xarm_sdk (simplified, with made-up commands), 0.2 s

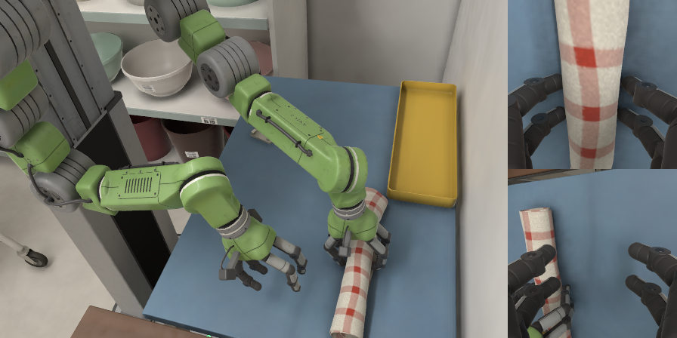R 448 -196 90, 42 0 -91, -91 0 -42, 69, tips 18 -42 147, 18 42 147, -18 43 147, -18 -42 147. L 582 -65 21, 19 0 -98, -98 -1 -19, 53, tips 18 35 147, 18 -33 147, -18 -34 147, -18 34 147. Base. Camera 625 -586 818, -31 63 -71, 94 33 -11
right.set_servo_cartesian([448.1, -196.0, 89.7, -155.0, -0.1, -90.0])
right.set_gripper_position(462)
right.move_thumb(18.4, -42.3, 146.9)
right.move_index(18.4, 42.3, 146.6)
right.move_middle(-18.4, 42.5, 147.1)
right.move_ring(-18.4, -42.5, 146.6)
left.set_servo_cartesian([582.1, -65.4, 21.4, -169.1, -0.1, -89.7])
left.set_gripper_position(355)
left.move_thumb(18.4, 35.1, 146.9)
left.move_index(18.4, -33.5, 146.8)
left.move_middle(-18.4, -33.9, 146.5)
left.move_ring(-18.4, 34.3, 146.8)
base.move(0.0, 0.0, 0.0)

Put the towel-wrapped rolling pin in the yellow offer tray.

right.set_servo_cartesian([448.4, -195.7, 89.1, -155.1, -0.1, -90.0])
right.set_gripper_position(466)
right.move_thumb(18.4, -42.5, 146.9)
right.move_index(18.4, 42.6, 146.6)
right.move_middle(-18.4, 42.9, 147.1)
right.move_ring(-18.4, -42.8, 146.6)
left.set_servo_cartesian([582.4, -65.2, 17.7, -169.0, 0.0, -89.7])
left.set_gripper_position(297)
left.move_thumb(18.4, 30.1, 146.9)
left.move_index(18.4, -28.5, 146.8)
left.move_middle(-18.4, -28.9, 146.5)
left.move_ring(-18.4, 29.3, 146.8)
base.move(0.1, 0.0, 0.0)
